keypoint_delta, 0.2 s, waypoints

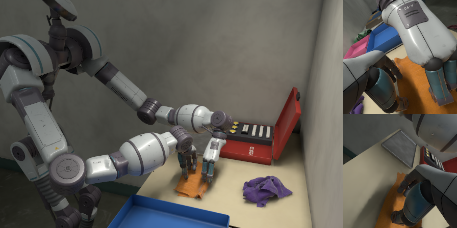R 77 765 1164, 11 99 -4, 35 0 93, 54, tips 22 21 154, 30 95 155, 6 95 155. L 164 762 1130, -6 100 1, 29 0 96, 54, tips 21 -21 153, 30 -95 155, 5 -95 154. Base. Camera 802, 0 38 92, 100 0 0

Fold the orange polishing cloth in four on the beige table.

R503505499491500498495500506t500500500i500500500m500500500 L496506501505500499505500499t500500500i500500500m500500500 B500500500
